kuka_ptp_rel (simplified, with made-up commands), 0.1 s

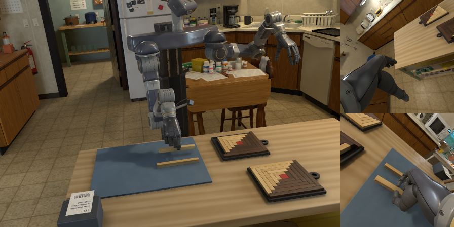R joints 11 25 -2 104 -3 -92 10, 522 -273 38, 1 4 -100, 95 -32 0, 4, tips 18 33 106, 18 60 108, 7 44 66, -10 41 59, -21 41 53. L joints 90 86 -46 101 88 -97 8, 393 432 284, 0 0 -100, -100 0 0, 96, tips 15 12 123, 21 -106 124, 4 -106 125, -13 -107 122, -28 -104 102. Torso joints 550. Base. Camera 1614 -761 696, -85 36 -38, 42 90 -8

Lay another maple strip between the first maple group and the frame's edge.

R: PTP_REL {A1 1.61, A2 0.64, A3 -1.95, A4 0.01, A5 2.66, A6 -0.52, A7 -1.92}
R: GRIP(0.3)
